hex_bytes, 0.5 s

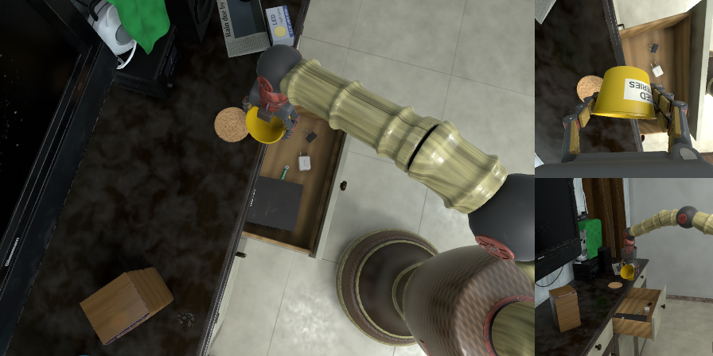R 3 850 303, -7 100 1, 90 7 -44, 94. Camera 1890, 0 98 18, 100 0 0

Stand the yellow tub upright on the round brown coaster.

72A59483E8DB481AED4CA
